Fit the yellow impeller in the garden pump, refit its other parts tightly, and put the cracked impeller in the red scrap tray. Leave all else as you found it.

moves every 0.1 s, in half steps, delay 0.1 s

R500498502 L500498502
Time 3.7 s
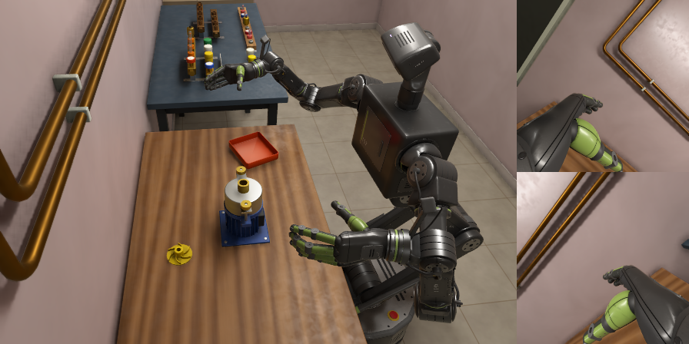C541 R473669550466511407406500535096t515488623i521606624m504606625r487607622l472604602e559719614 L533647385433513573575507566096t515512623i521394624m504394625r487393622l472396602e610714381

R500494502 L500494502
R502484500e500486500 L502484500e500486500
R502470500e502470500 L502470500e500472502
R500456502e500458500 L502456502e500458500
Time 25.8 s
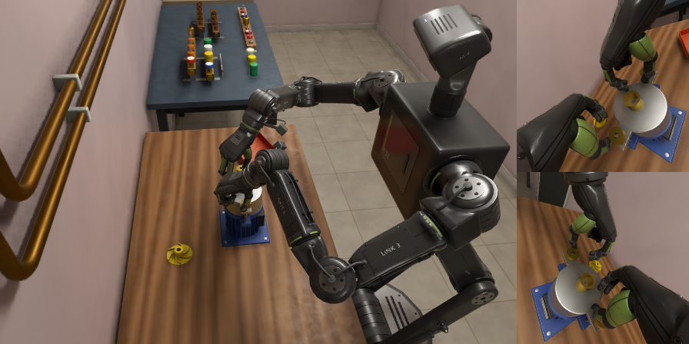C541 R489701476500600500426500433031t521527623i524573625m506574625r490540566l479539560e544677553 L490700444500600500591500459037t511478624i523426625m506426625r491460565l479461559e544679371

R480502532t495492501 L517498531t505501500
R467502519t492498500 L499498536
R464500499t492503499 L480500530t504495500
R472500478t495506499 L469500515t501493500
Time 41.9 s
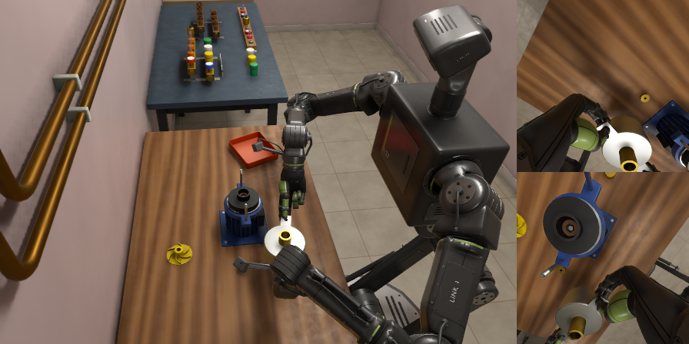C541 R523713443494547412505588547003t517542622i524560626m506561626r490543556l478542551e542687543 L520714401508547588501412547003t516458621i524440626m506439625r490457556l478458551e581681331

R504570500 L502564502
R502556500 L502550504
R500536500 L502532504
R502522500 L502520504
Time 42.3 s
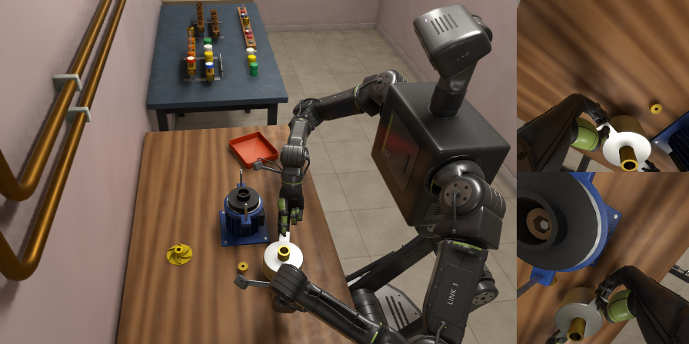C541 R523729443494547412505588547003t517542622i524560626m506561626r490543556l478542551e548692544 L520729401508547588501412547003t516458621i524440626m506439625r490457556l478458551e584687333

R502516500 L502514504
R502514500 L502512504
R502506500
L504502502t502491497
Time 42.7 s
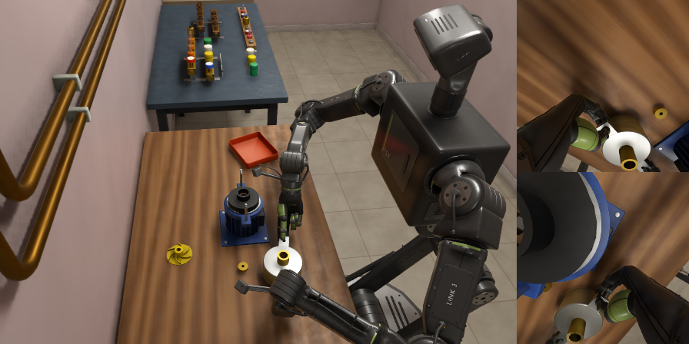C541 R523734443494547412505588547003t517542622i524560626m506560626r490543556l478542551e549693544 L520733401507547588501412547003t516458621i524441626m506439625r490457556l478458551e584688334

hold
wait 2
R502502500t500505498i499496498m500497498 L502502502500500500500t501494498i499503499m500502499
R502502504t500501500i500501500m500500501 L502502500t500499500i500499500m500499500
R503500508t500498500i500502500m500502500 L501502492t500502500i500498500m500498500
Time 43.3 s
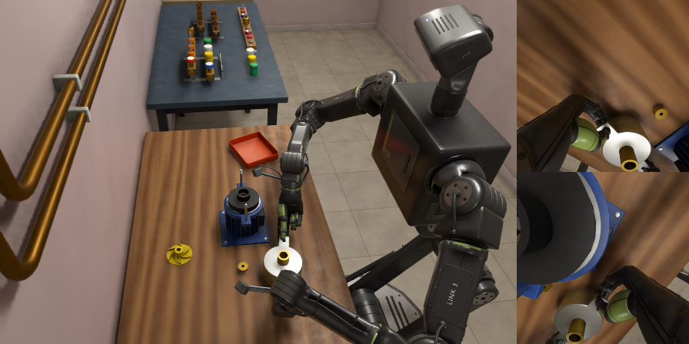C541 R523734443494547412505588547004t516541622i524559625m506560626r490543556l478542551e549694544 L520733401507547588502412547004t516459622i523441625m506440625r490457556l478458551e585689334

R503500516t500496500i500504500m500504500 L501500482t500504500i500496500m500496500
R502496530t500488501i500510500m500511499r500499502l500499501 L492490473496500502500t500511500i500489500m500490500r500501502l500501501
R501486542502496502500t499472501i500521500m500521499r500497503l501497503 L479476468493502507500t500527501i500478500m500479501r500503503l501503503
R495464543505488508500t499463501i500530500m500529500r500499505l500498505 L460454479487506515500t499529502i500478500m500479501r500502506l501502505
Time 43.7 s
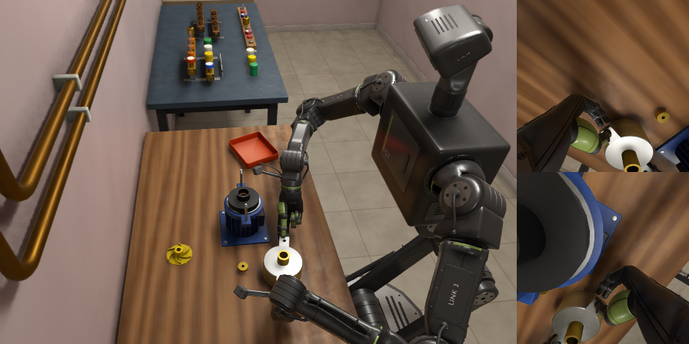C541 R523734447494547412505588547015t516535623i524564625m506565626r490543556l478542551e551692547 L519733397507547588502412547015t516465622i523436626m506435625r490458557l478458551e585687333

R485444541507480511500t499466501i500532500m500531500r500499503 L445436492484510519500t499519501r500501504
R479430544509476513500t500478500r500500502l500500502 L436424499482510524500r500500503l500500502
R478424546509474515500t500489499r500500502l500500502 L432422500480510524500r500500502l500500503
R480424546509472515500r500500502 L439426509478512526500t500501500r500500502
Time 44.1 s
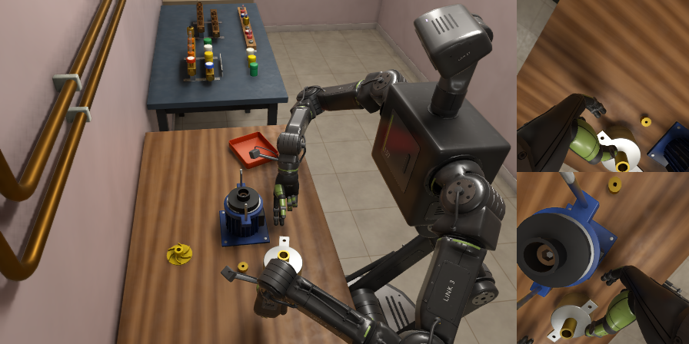C541 R520724456502551414492586551092t515495625i524602626m506600626r490541561l478539556e550683554 L508721394505558582517419556062t515492624i523414626m506414626r490460562l479461556e577683334

R478430548509472515500r500500502 L448432522478512526500r500500502l500500503
R476442554509472515500r500500502l501500502 L464444547478510528500r500500502
R473456562509472517500r500500502 L478458570478510528500r500500502
R468472571511472517500r500500502 L491472591480512526500l501500501
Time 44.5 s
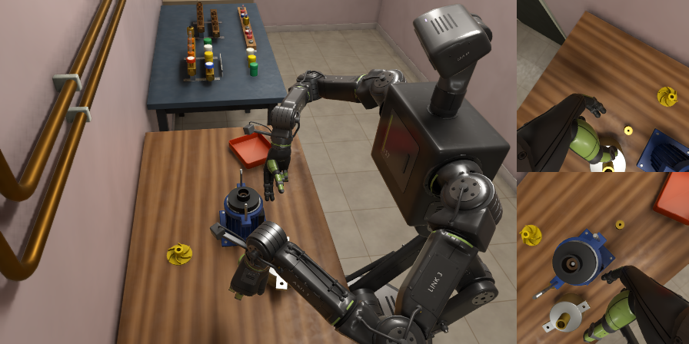C541 R516709467513558420472580553096t515491624i524601626m506603625r490541563l478539558e549673560 L496708398499571571536435566064t515493624i523414626m506414626r490460564l478461559e566678339

R464486575511472515500l500500501 L500480600480512524500e448496550
R464494577509472515500r500499501 L504482604480510526500
R462494579509474517500 L506482604480510526500
R464494579509474517500 L508484604480510526500
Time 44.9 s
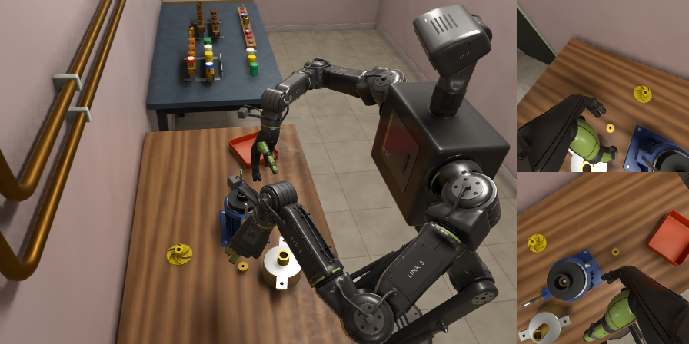C541 R508706484522566428451571551096t515491624i524601626m506603625r490541565l479539559e555665567 L494703419490580559553454571064t515493624i523414626m506414626r490460566l479461560e555677350

R464492577509472515500 L506486602480510526500
R466484575511472515500 L506484602480512526500e453488588
R468474571511474517500 L506484600480510524500e457480590
R471468565509476515500 L506486594482510522500e463476589
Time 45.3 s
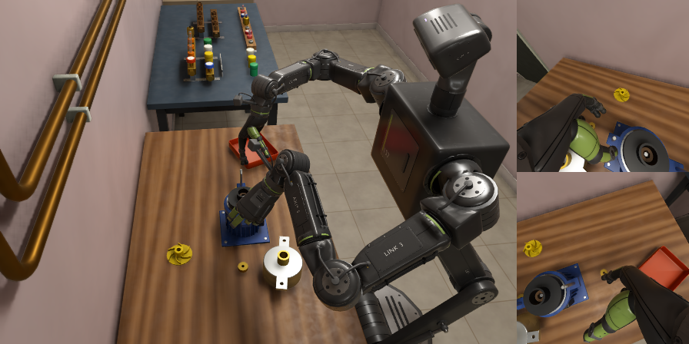C541 R500704502527574438434561544096t515491624i524601626m506603625r490540566l479539559e561660572 L494700441478585547565477572064t515493624i523414626m506414626r490460566l479461560e544676368

R474468554509478513500 L507488584484510521500
R481472540507482511500 L505490566487508517500
R488474529505488508500 L504490548491504513500
R495484514502494504500 L504494524
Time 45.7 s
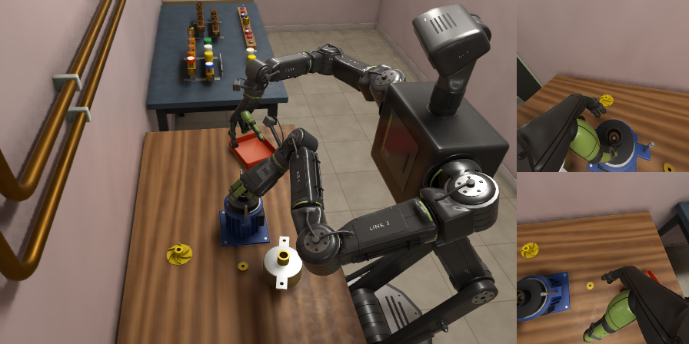C541 R494699515529580448422551535096t515491624i524601626m506603625r490540566l479539559e563657574 L495698460468587538572496569064t515493624i523414626m506414626r490460566l479461560e538672385

L504496506500502502500
hold
hold
hold
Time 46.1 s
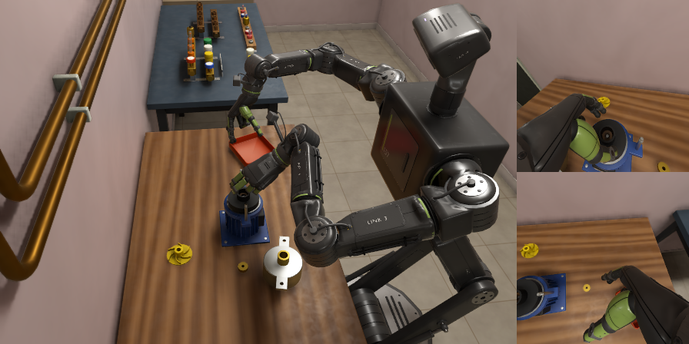C541 R493697517529581449420550534096t515491624i524601626m506603625r490540566l479539559e564656574 L495697463466587537573500568064t515493624i523414626m506414626r490460566l479461560e537672389

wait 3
L502498498
hold
hold
L498514498t500494500i500504500m500505500
L496530498
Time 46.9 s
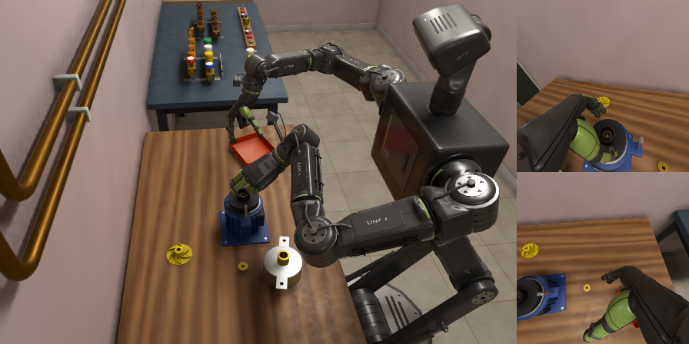C541 R493697517529581449420550534096t515491624i524601626m506603625r490540566l479539559e564656574 L495698463466587537573500568064t515493624i523414626m506414626r490460566l479461560e537672389

L496538498i500504500m500505499
L498536498t500496500i500505500m501506499e504512500
L500530498t500496500e504508500
L502522496t500496500i500505500m500505500e504508502
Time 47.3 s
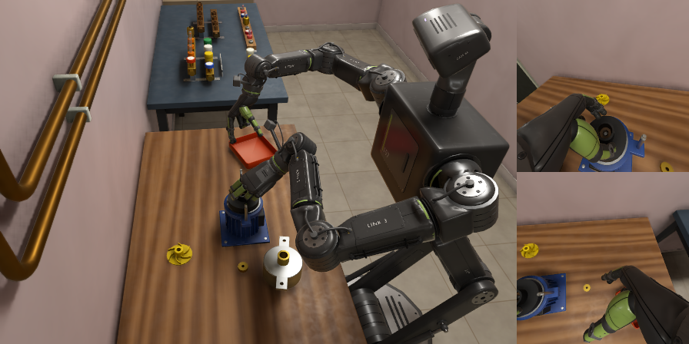C541 R493697517529581449420550534096t515491624i524601626m506603625r490540566l479539559e564656574 L493705463466587537573500568052t515487624i523419626m506420625r490460566l479461560e538675388

L502512498t500496500i500505500m500504500
Lt500496500i500505500m500504500
Lt500496500i500506500m500504500
Lt500496500i500506500m500504500
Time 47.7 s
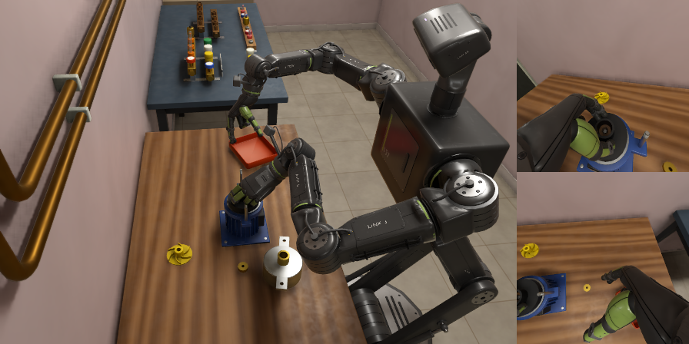C541 R493697517529581449420550534096t515491624i524601626m506603625r490540566l479539559e564656574 L493709463466587537573500568041t515482624i523425626m507426625r490460566l479461560e539676388

R502498498 Lt500496500i500506500m500504500
Lt500496500i500506500m500499500
Li500503499m500501499
Lt501487497i499507498m499506498r500500498l500500498
Lt502477494i499511497m499511497r500500497
Lt502475493i498513496m499512497l501500497
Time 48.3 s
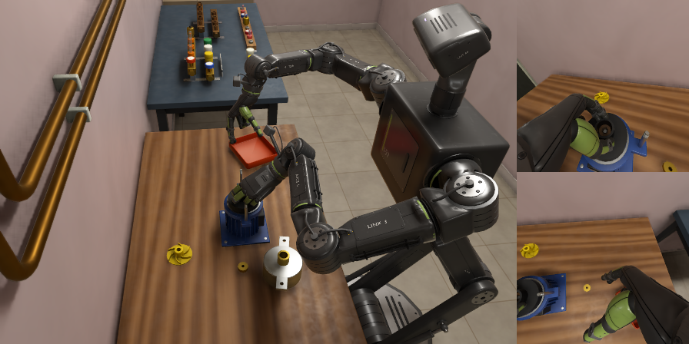C541 R493697517529581449420550534096t515491624i524601626m506603625r490540566l479539559e564656574 L493709463466587537573500568033t515478624i524431626m506429624r490460565l479461559e539676388

L504496498t502475493i498515496m500513497r500500497
L504486498r500500497l501500497
R504496496502498502500 L504472498r500500497
R504496480504492506500 L502462498r500500497l500500498
